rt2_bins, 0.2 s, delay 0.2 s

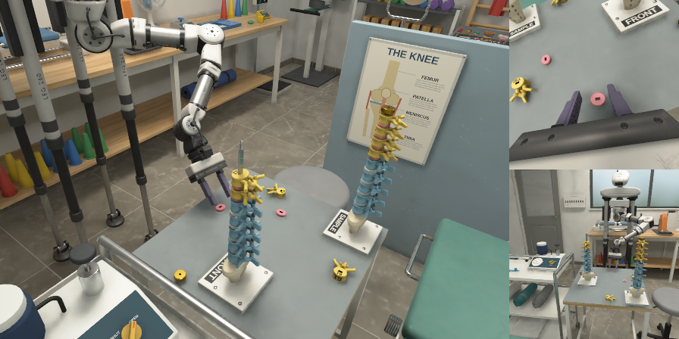R 776 -43 765, 67 -13 -73, -21 -98 -1, 48. Base. Camera 1281 -673 1407, -44 70 -56, 83 56 5

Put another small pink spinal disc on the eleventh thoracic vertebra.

0 128 128 123 128 128 128 144 128 128 128
